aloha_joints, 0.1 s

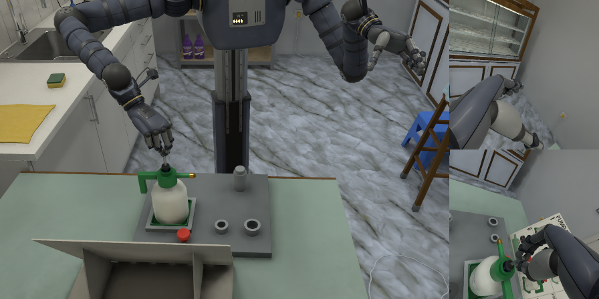R joints 50 81 -64 108 93 -39 -18, 497 -342 277, 6 7 -100, 79 60 9, 2, tips 16 38 124, 24 54 125, 6 56 125, -10 40 65, -21 39 58. L joints 29 25 -11 131 -2 -92 94, 577 254 480, 78 -36 -52, -48 -87 -12, 96, tips 15 12 123, 21 -106 124, 4 -106 125, -13 -107 122, -28 -104 102. Torso joints 901. Base. Camera 1365 -366 899, -79 18 -59, 23 97 -2
[0.498, 0.431, -0.189, 2.294, -0.029, -1.598, 1.632, 1.00, 0.015, 0.012, 0.123, 0.021, -0.106, 0.124, 0.004, -0.106, 0.125, -0.013, -0.107, 0.122, -0.028, -0.104, 0.102, 0.879, 1.407, -1.116, 1.878, 1.620, -0.672, -0.306, 0.02, 0.016, 0.038, 0.124, 0.024, 0.054, 0.125, 0.006, 0.056, 0.125, -0.010, 0.040, 0.065, -0.021, 0.039, 0.058, 0.901, 0.000, 0.000, 0.000]

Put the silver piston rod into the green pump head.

[0.497, 0.431, -0.189, 2.294, -0.030, -1.597, 1.632, 1.00, 0.015, 0.012, 0.123, 0.021, -0.106, 0.124, 0.004, -0.106, 0.125, -0.013, -0.107, 0.122, -0.028, -0.104, 0.102, 0.829, 1.383, -1.139, 1.849, 1.598, -0.608, -0.327, 0.01, 0.015, 0.039, 0.124, 0.024, 0.054, 0.125, 0.006, 0.055, 0.124, -0.010, 0.040, 0.065, -0.021, 0.039, 0.059, 0.901, 0.000, 0.000, 0.000]
